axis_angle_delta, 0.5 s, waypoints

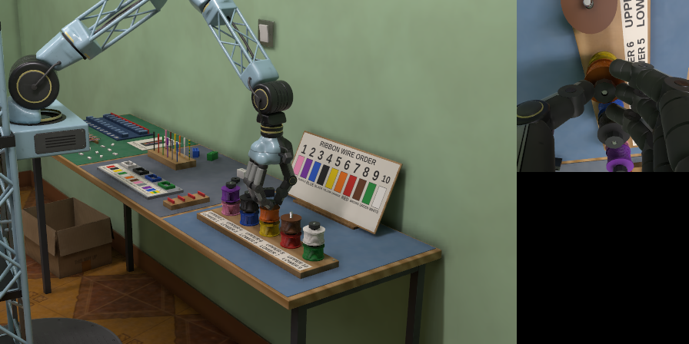R 569 -448 122, 0 0 -100, -100 9 0, 23, tips 0 -22 176, 30 16 177, 0 24 179, -30 15 176. Base. Camera -384 -2140 821, 45 84 -31, 88 -47 1

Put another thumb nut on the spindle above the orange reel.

position: -0.2 0.1 -0.1; rotation: 0.01 0.00 -1.00 54.3; gripper: 0.8; thumb: 0.0 0.7 -0.2; index: 0.0 0.0 0.0; middle: 0.0 -1.1 -0.3; ring: 0.0 0.1 0.0
base: 0.0 0.0 0.0
